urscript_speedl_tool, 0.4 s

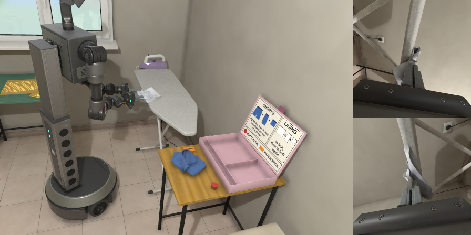R -190 963 1803, 83 5 56, -5 100 -2, 3. L -242 955 1890, 98 8 20, 8 -100 3, 2. Base. Camera 1049, 5 53 85, 100 -9 0

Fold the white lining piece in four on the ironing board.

speedl(in_tool([0.039, -0.006, -0.012, -0.06, -0.04, 0.01]), a=5) # right
rq_move(247) # right
speedl(in_tool([-0.023, 0.001, -0.002, 0.00, 0.06, -0.01]), a=5) # left
rq_move(255) # left
set_base([0.000, 0.000, 0.000])
